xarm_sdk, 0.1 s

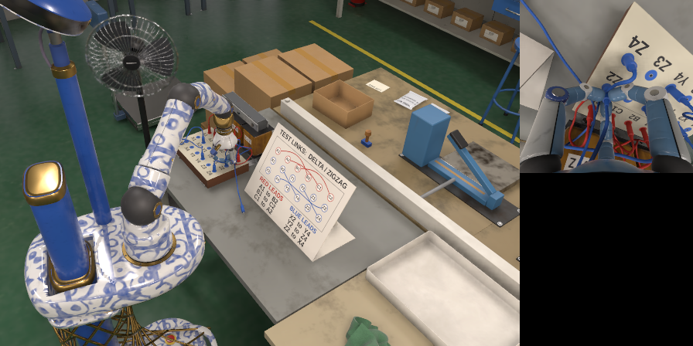R 409 431 75, 2 0 -100, -31 95 0, 7, tips 0 -11 133, 10 6 132, -10 5 132. Base. Camera 48 -1084 1359, 24 72 -65, 95 -30 1
arm.set_servo_cartesian([409.3, 431.4, 75.1, -179.8, 1.0, -161.8])
arm.set_gripper_position(40)
arm.move_thumb(0.0, -11.1, 132.9)
arm.move_index(10.4, 6.0, 132.1)
arm.move_middle(-9.7, 5.2, 132.4)
base.move(0.0, 0.0, 0.0)

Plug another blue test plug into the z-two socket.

arm.set_servo_cartesian([409.3, 431.4, 65.9, -179.7, 0.8, -161.8])
arm.set_gripper_position(43)
arm.move_thumb(0.0, 5.8, 119.1)
arm.move_index(-12.6, -7.1, 111.1)
arm.move_middle(13.3, -7.8, 110.5)
